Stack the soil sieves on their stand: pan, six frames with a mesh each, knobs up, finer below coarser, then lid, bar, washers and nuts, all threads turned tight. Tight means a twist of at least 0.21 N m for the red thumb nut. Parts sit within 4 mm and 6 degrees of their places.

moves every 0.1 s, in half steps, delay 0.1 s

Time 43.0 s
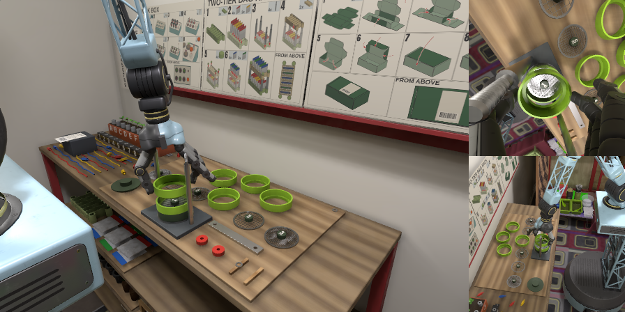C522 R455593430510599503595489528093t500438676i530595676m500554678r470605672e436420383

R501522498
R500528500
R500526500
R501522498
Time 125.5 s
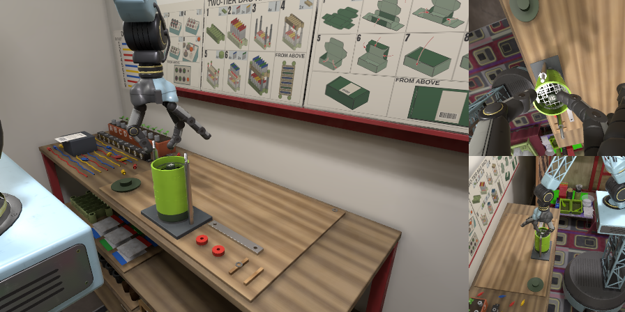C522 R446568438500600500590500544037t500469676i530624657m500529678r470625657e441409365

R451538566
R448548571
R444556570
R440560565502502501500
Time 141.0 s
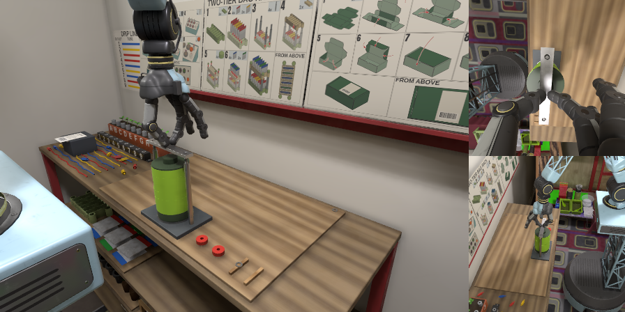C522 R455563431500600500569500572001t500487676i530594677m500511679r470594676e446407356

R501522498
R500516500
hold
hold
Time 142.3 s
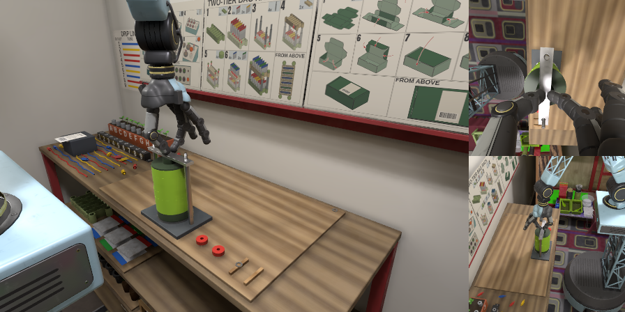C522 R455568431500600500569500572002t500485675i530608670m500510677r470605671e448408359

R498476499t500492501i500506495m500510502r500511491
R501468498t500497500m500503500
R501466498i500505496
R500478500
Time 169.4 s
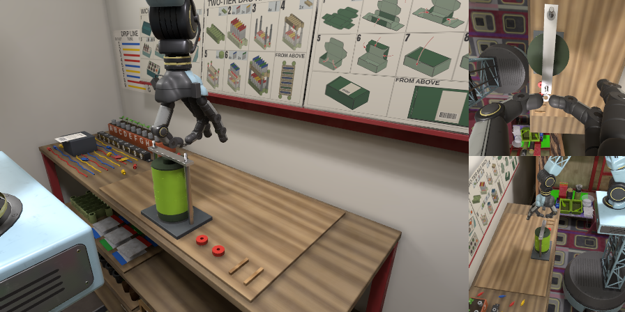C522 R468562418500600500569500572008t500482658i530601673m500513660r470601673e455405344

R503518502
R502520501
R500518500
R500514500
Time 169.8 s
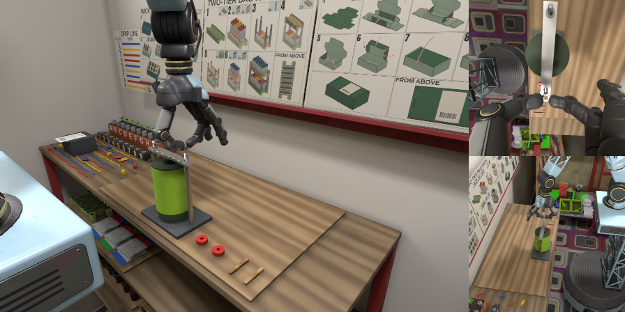C522 R468564418500600500569500572008t500482658i530601673m500513660r470601673e457406346

R500510500
hold
hold
hold
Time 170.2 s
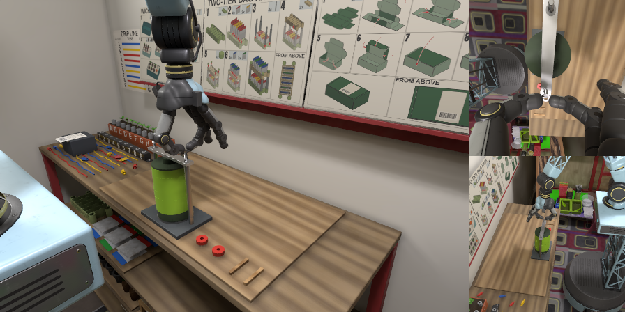C522 R468566418500600500569500572008t500482658i530601673m500513660r470601673e458407347

R502504501
R502506501
R500506500
R500506500
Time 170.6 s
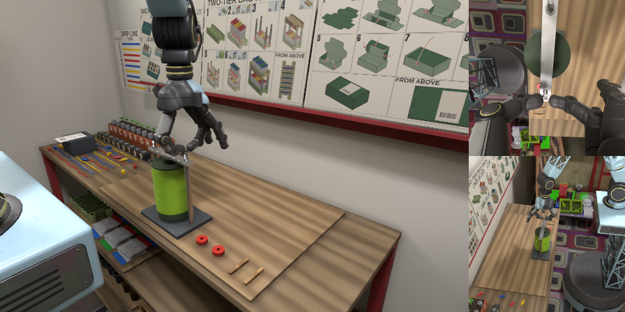C522 R468567418500600500569500572008t500482658i530601673m500513660r470601673e458407347

R500506500
hold
hold
hold
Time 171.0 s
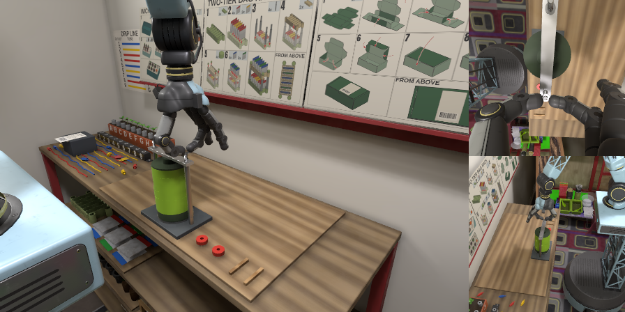C522 R468567418500600500569500572008t500482658i530601673m500513660r470601673e458407348

R498504499
R498508499
R500514500
R500518500
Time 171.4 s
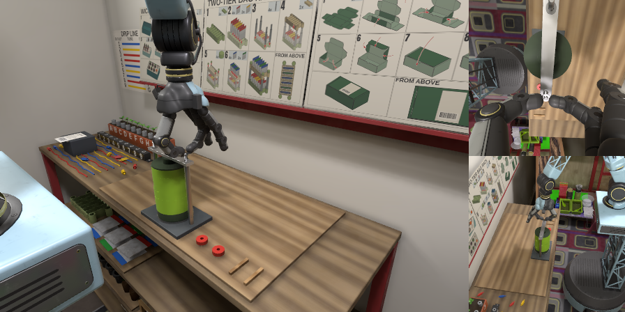C522 R468568418500600500569500572008t500482658i530601673m500513660r470601673e458407348

R500518500
R500516500
R500512500
hold
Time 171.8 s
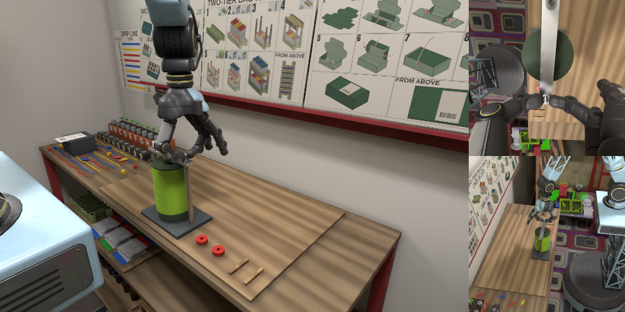C522 R468571418500600500569500572008t500482658i530601673m500513660r470601673e460409351

hold
hold
Rt500502499m500498499
R500504500t500500499m500499500
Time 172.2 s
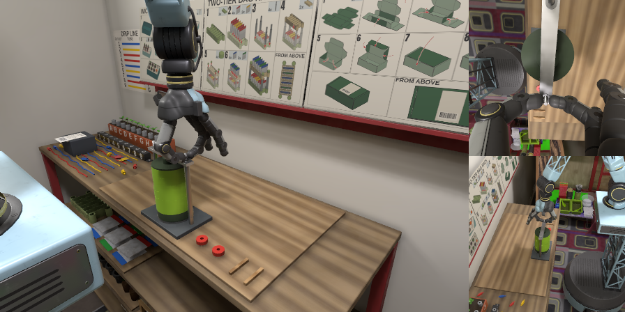C522 R468572418500600500569500572008t500482658i530601673m500513660r470601673e460409351

Rt500499500m500501500
hold
Rt500498500m500502500
R500500500t500496500i500511494m500506500r500511494
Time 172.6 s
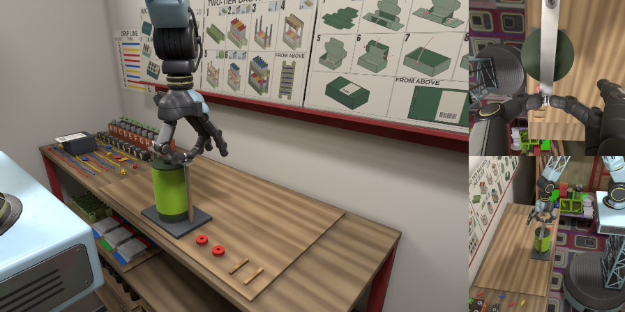C522 R468572418500600500569500572010t500481658i530601673m500514660r470601673e460409351

R500484500t500493500i500515491m500509500r500516490
R501468496500502500500t500490500i500516489m500511500r500516489
R510476482500512500500t500491500i500513490m500510500r500513490
R520496468500522500500t500494501i500510492r500509493
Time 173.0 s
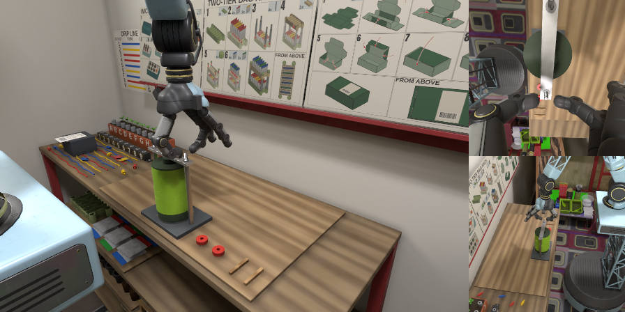C522 R469567417500600501572499570029t500472658i530618663m500525660r470618662e457407347

R527526461499530502500t500497500r500506495
R530546460500534500500
R532560464500536500500i500502499e528516522
R530568467500538500500r500503497e534522531
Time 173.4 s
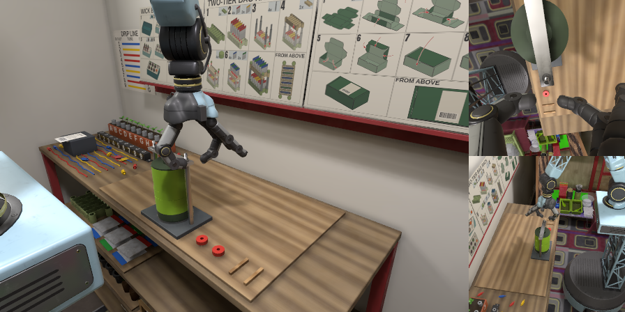C522 R474573409500600500585500553035t500470658i530624658m500528660r470622659e459407347

R529574472500538500500
R526580474498536499500
R517588475500536497500i500502498
R506594477501536498500i500502498
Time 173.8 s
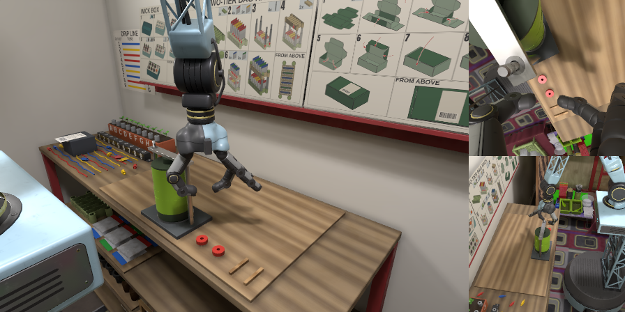C522 R480590403499600500596501527036t500469658i530623659m500528660r470622659e467414357

R491598484501534498500
R483596493500530497500
R480578498500522497500i500503497
R483556500501514498500
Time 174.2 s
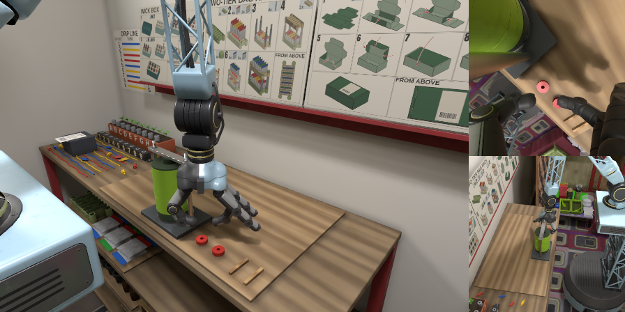C522 R478610400499600500600501503036t500469658i530622659m500528660r470622659e471427377

R490530500501508498500
hold
hold
hold
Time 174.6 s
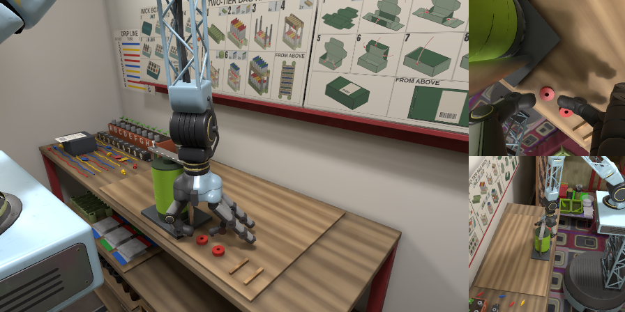C522 R476615401500600500600500498036t500469658i530622659m500528660r470622659e469433385

R501514498
R501524498
R501528498
R502524501
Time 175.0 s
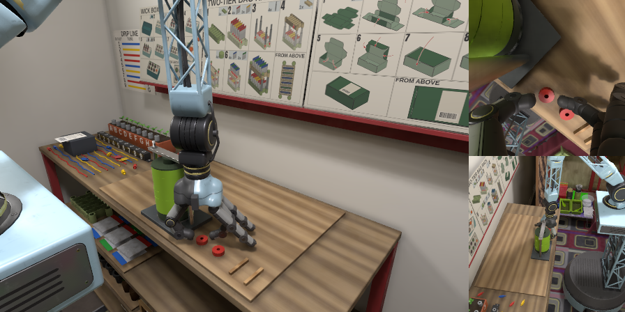C522 R477618400500600500600500498036t500469658i530622659m500528660r470622659e470435387

R500518500
R500512500
hold
R500504500
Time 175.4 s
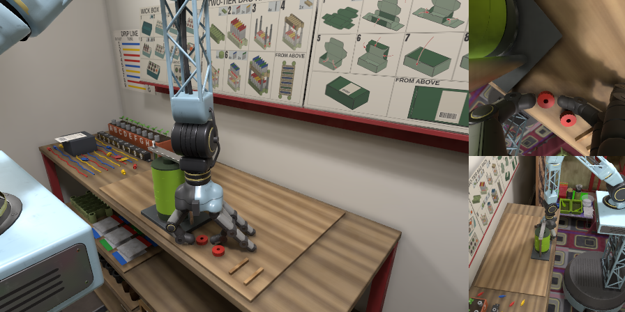C522 R477622400500600500600500498036t500469658i530622659m500528660r470622659e471438390

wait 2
Rt500502500i500502498m500499500r500503497
Rt500505500m500495500
hold
Rt500504500r500503497
Rt500503500m500496500
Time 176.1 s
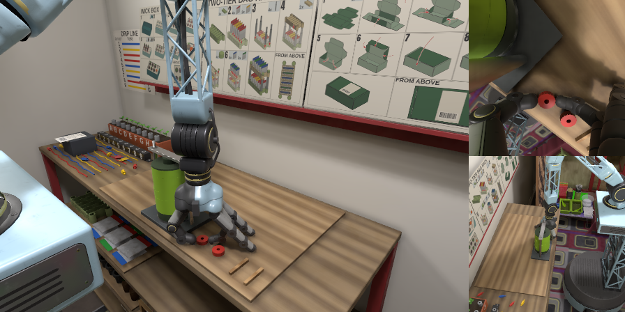C522 R477622400500600500600500498028t500473658i530622660m500524660r470621660e471438390

Rt500498500m500500501
Rt500500499i500502498m500495498r500502498
Rt500504498i500498501m500491496r500499501
R500502500t500507497i500494505m500488494r500495504
R503492500500496500500t500507497i500492506r500492506
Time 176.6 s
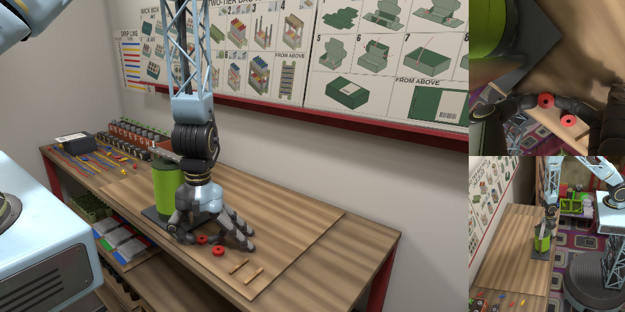C522 R477622400500600500600500498024t500473657i530619662m500521659r470620661e471438390

R508482499500492500500t500509497i500492506m500488496r500491507
R522478503499482502500t500507498i500494504m500491497r500492506
R534480507499474502500t500504499i500498501m500494499r500492505
R538482512502466501500m500494498r500496502
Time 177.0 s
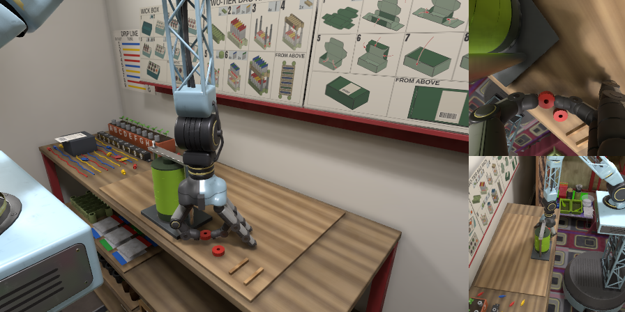C522 R480617401500600500600500508023t500474657i530607671m500521660r470611668e471435387

R536482515502464501500m500493497r500499501
R532480517500462500500t500505498i500504497m500491496r500496502
R528482522500462500500t500506498m500490495r500494503e529488459
R522482528500462500500t500507497i500505497m500488494r500497502e529492462
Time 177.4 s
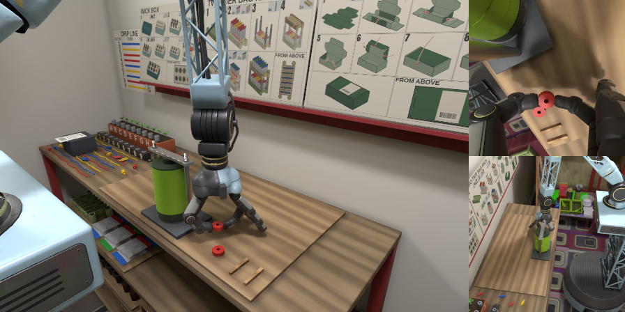C522 R488613404500600500594500535023t500474657i530603674m500521660r470605672e478433379

R518482530500462500500m500487494r500496502
R512480535500464500500r500496502
R506480536500464500500t500509497m500486494r500498501
R504480539500462500500r500498501
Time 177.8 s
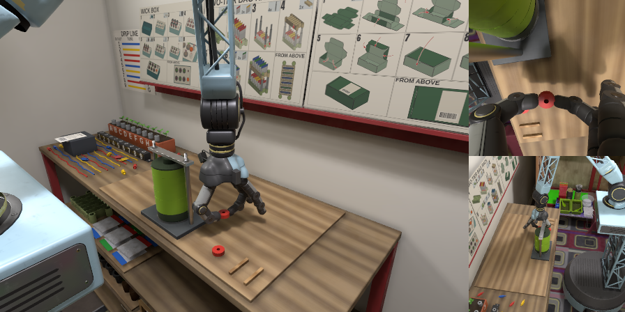C522 R491608411500600500580500560023t500475657i530607671m500521660r470600675e483432372

R499480543500462500500
R495478545500462500500
R492478543500462500500
R491478545500462500500
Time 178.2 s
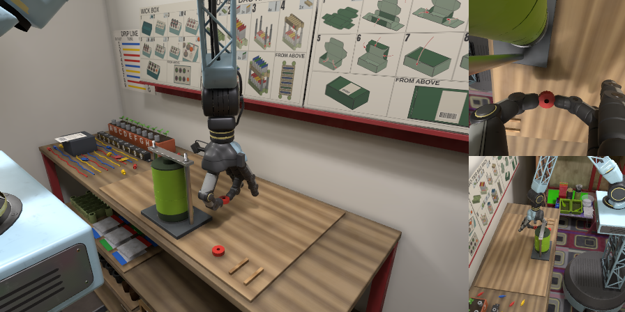C522 R490603421500600500559500581022t500475658i530608670m500521660r470599675e486431369

R488478545500462500500
R486478544500464500500
R485478543502464501500e515506489
R483480542500462503500
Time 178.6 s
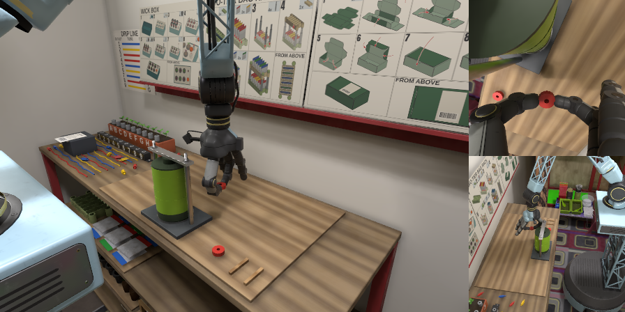C522 R488598430501600500534500594022t500475658i530608670m500521660r470599675e487432368

R483480539499462502500
R483478539500462500500
R481478538501462498500
R482478533500462500500
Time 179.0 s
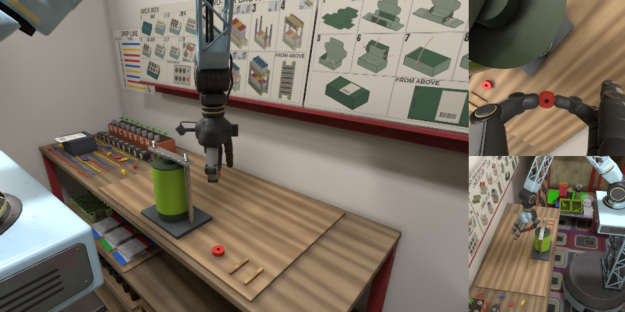C522 R484593439500600500505500600022t500475658i530608670m500521660r470599675e490433367

R480480532500462500500
R479480530500464500500
R479480527500464500500e511506495
R480478525500462500500
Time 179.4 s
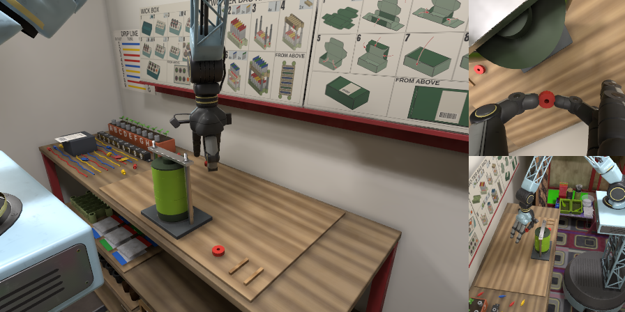C522 R479588446500600500476500597022t500475658i530608670m500521660r470599675e491434368

R480480522500462500500
R476480520500462500500
R475482519502462501500
R477482516500462500500
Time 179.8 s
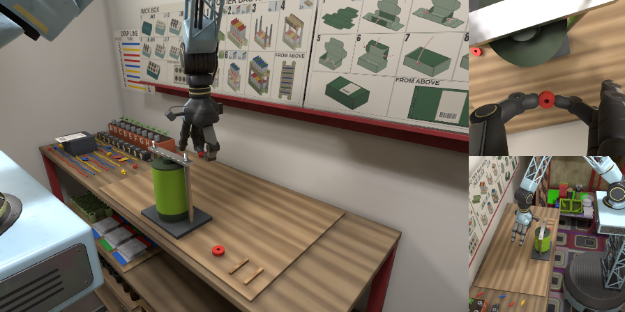C522 R475583451500600500449500586022t500475658i530608670m500521660r470599675e493436368

R476482513500462500500
R475482512499462502500
R474482509499464502500
R475482507500464500500e507502493
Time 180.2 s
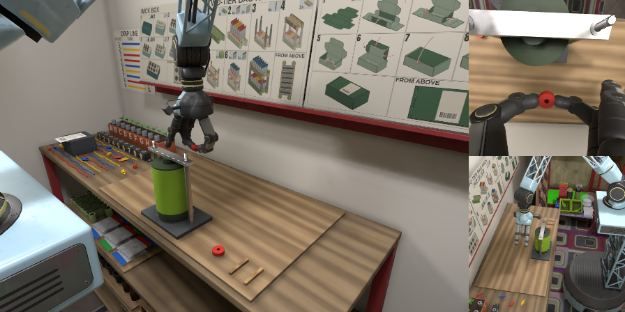C522 R469578454500600500427500568022t500475658i530608670m500521660r470599675e494436367

R472482505500462500500e507502493
R472484502500462500500e506500495
R470484501500462500500
R470484498500462500500
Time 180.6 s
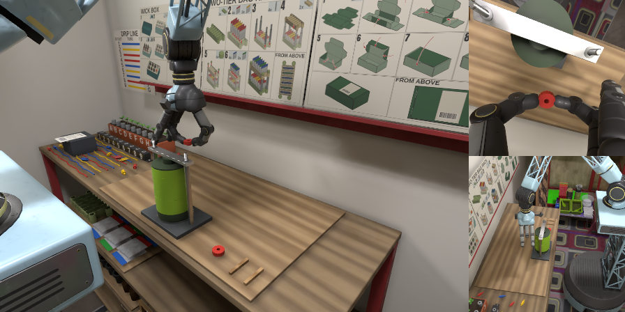C522 R463574454500600500410500544022t500475658i530608670m500521660r470599675e495437367

R471484497500462500500
R472486495500462500500
R471486492500462500500
R471488489500464500500
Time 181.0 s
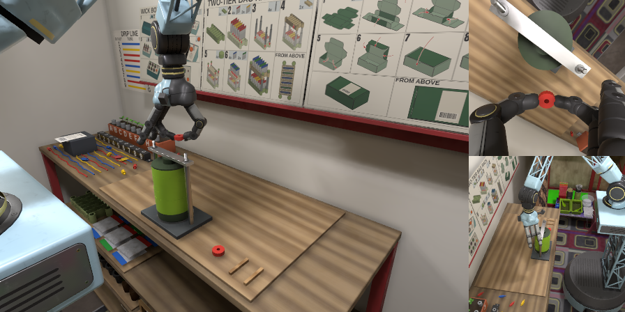C522 R457570454500600500401500516022t500475658i530608670m500521660r470599675e495437366

R468486490499464502500e509504491
R468488490499462502500e510506492
R470490487500462500500e507502493
R471490485500466500500
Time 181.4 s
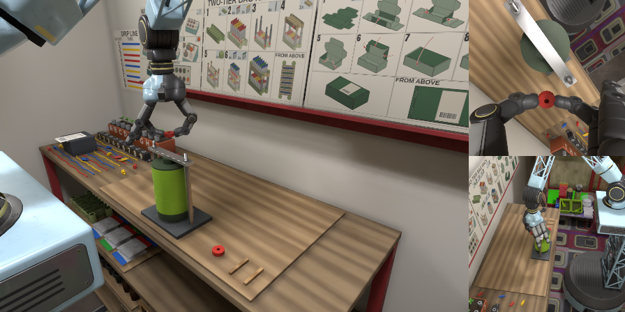C522 R450567451500600500401500487022t500475658i530608670m500521660r470599675e497437365

R473492486500468500500
R476494486500468500500
R476494486499468502500
R477492484499470502500
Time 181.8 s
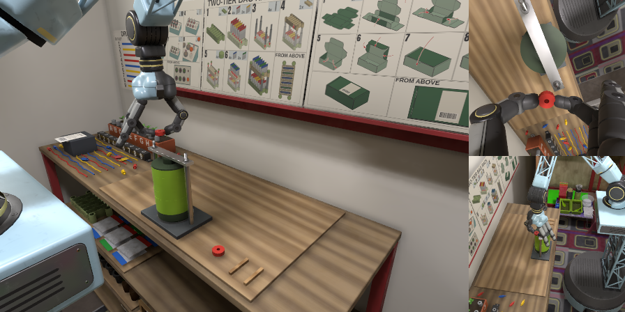C522 R444565448500600501407500463022t500475658i530608670m500521660r470599675e497437364

R477494484500470500500
R481496485500474500500
R486498488500482500500e508504496
R495500494500490500500
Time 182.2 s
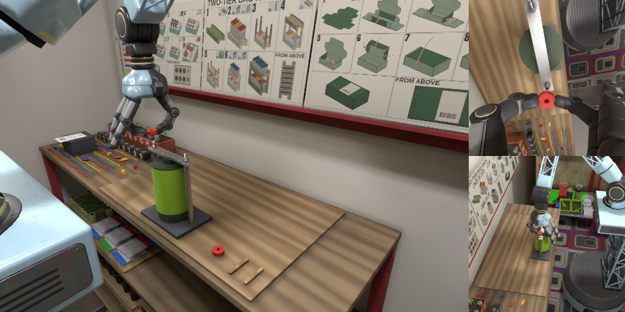C522 R440563445500600500417500444022t500475658i530608670m500521660r470599675e498437362

Rt500506498m500487494r500499500
Rt500504499i500499500m500491496r500498500
Rt500503499m500493497
R500504500r500497501
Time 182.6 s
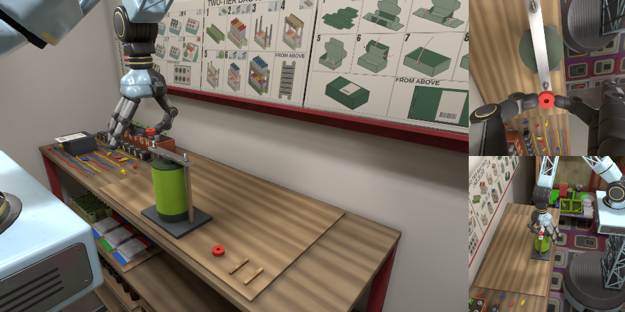C522 R439563444500600500419500442023t500475658i530606671m500521660r470597675e499438362

R505508496i500496502
R507512493i500494503
R509514494
R506514495i500495503
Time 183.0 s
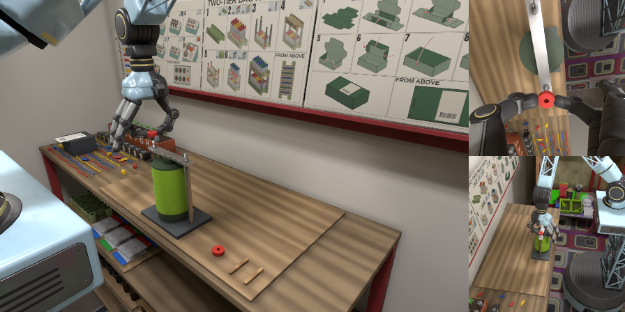C522 R441564443500600500418500442023t500474658i530602673m500521660r470595676e500438362

R502512497i500495502
R501510498
R500510500
R500510500i500498501
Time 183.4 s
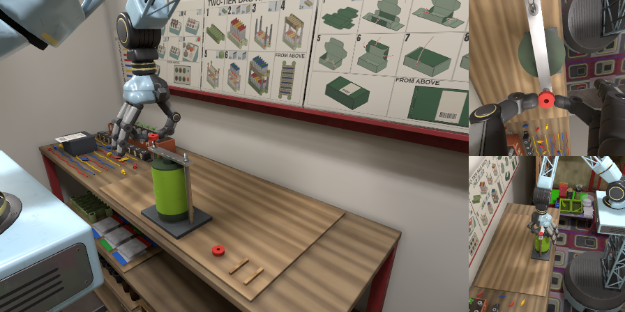C522 R441567443500600500418500442023t500474658i530596675m500521660r470595676e500439362

R500514500
R500516500
R500516500
R500514500
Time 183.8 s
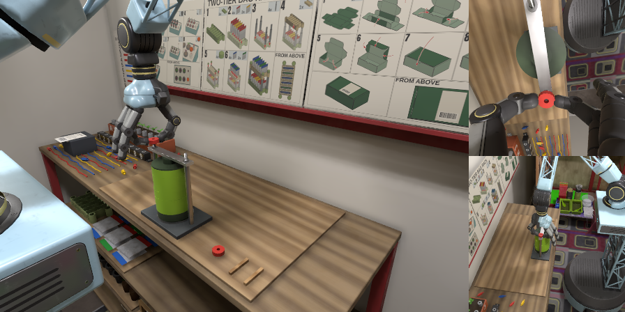C522 R441570443500600500418500442023t500474658i530595676m500521660r470595676e501440364

R500510500
hold
Rt500505498m500492496
Rt500506498m500490496
R500504500500506500500t500508497m500488494r500501500
R500504500500538500500t500511496i500501499m500483492
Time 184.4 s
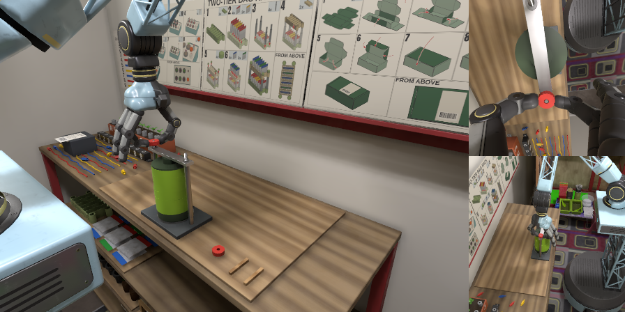C522 R441570443500600500418500442023t500475658i530595676m500521660r470595676e501441364

R500504500500574500500t500512495m500481490e466468500
R500504500500590500500i500500499r500499500
R500502500500594500500
R498502499500594500500i500499501
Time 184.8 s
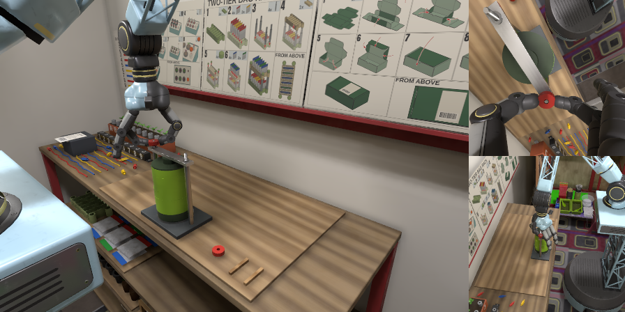C522 R441571443500600500401500484022t500475657i530595676m500520659r470595676e494435365

R498502499500596500500e450464499
R498502499500596500500
R498502499500596500500
R497502500502598501500
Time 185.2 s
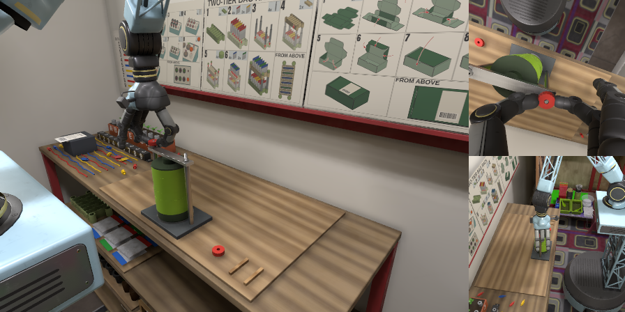C522 R442571443500600500416500554022t500475658i530595676m500520659r470594676e483427366

R497502500502598501500
R496502499500596500500e450474502
R496502499500596500500
R496502499500596500500
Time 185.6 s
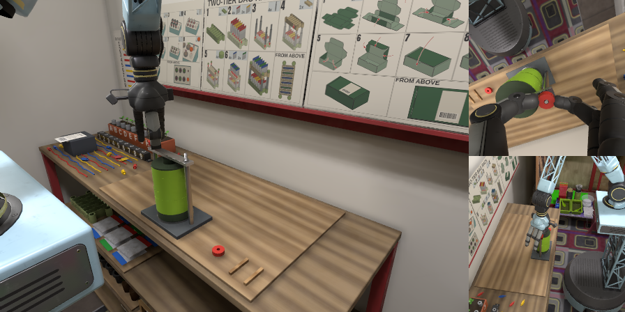C522 R442571443500600500474500597021t500475658i530594677m500520659r470594676e471421366

R494502501500596500500
R494502501500596500500
R494502501500596500500e456484501
R494502501501596498500
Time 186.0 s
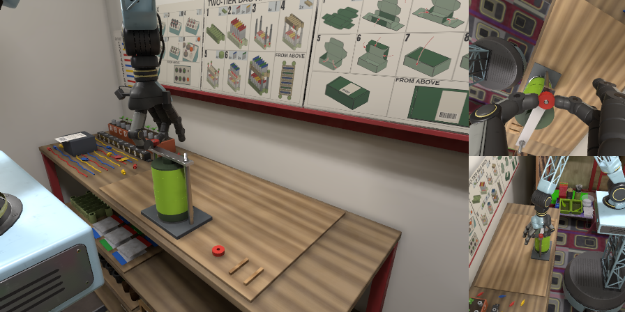C522 R442571443500600500546500589021t500475658i530594677m500520659r470594676e460416368

R496502502501598498500
R496502502500598500500
R496502502500596500500e462490502
R496500502501592498500
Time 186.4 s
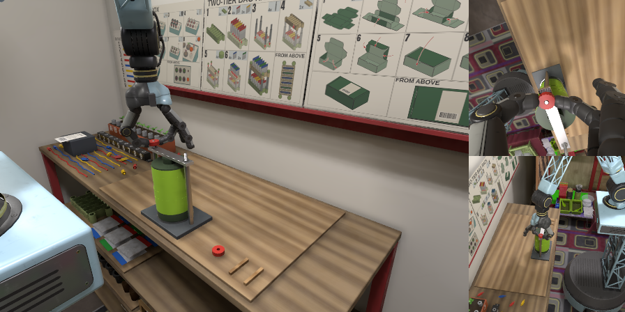C522 R442571443500600500594500534021t500476658i530594677m500521659r470594676e451414369

R496500502501564498500
R495502504
hold
hold
